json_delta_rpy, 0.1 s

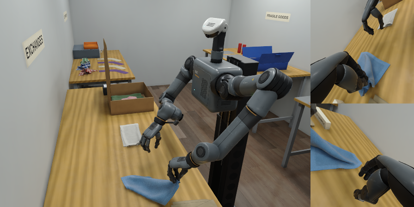R 437 122 122, 0 1 -100, 93 38 0, 36, tips 17 20 123, 26 73 125, 6 73 125, -15 73 121. L 384 376 130, 6 -5 -100, -75 66 -8, 0, tips 17 -39 123, 23 -47 124, 6 -52 125, -13 -47 121. Base. Camera 691 1153 860, -23 -88 -41, -97 25 1

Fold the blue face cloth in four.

{"right": {"position": {"x": 1.9, "y": 12.0, "z": -5.6}, "rotation": {"roll": -0.2, "pitch": 0.1, "yaw": 0.4}, "grip": 0.38}}
